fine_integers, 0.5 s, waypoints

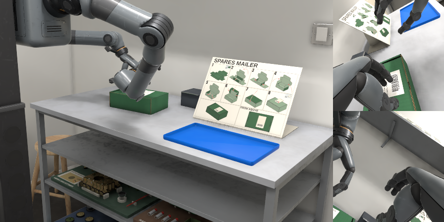R 519 -157 994, 84 15 -52, 52 9 85, 52, tips 17 12 124, 27 81 125, 6 81 125, -16 81 121. L 550 0 932, -9 3 -100, -45 89 6, 37, tips 17 -22 124, 26 -74 125, 6 -77 127, -15 -72 121. Base. Camera -715 -1286 1307, 74 62 -28, 65 -76 2
51893,-15715,99438,14815,17655,9932,5220,1673,1231,12400,2663,8080,12494,560,8123,12482,-1566,8126,12107,55030,-14,93209,7203,-29744,-715,3690,1706,-2194,12377,2596,-7374,12513,560,-7695,12693,-1487,-7245,12066,0,0,0

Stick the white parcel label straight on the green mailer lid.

51833,-15609,99464,14805,17652,9918,5188,1688,1327,12376,2646,8072,12496,560,8099,12478,-1586,8144,12109,52386,11311,97595,9498,-29010,-645,5229,1704,-1273,12369,2655,-8138,12495,560,-8195,12457,-1531,-8126,12059,-7,-1,6
